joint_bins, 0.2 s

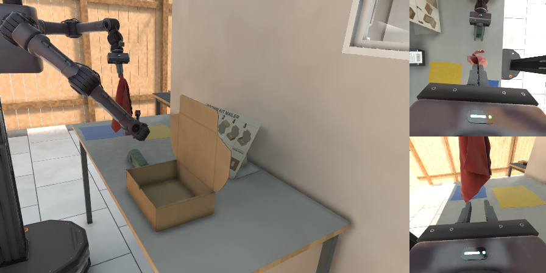R joints 50 34 -102 49 7 68 50, 510 -99 951, -1 99 -17, 100 1 0, 30. L joints 89 40 -81 96 -76 14 59, 510 64 1196, 0 -44 -90, -100 -1 0, 2. Torso joints 919. Base. Camera 137 -1573 1461, 46 82 -34, 88 -47 6

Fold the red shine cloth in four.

128 128 128 128 128 128 128 69 128 128 128 128 128 128 128 1 128 128 128 128
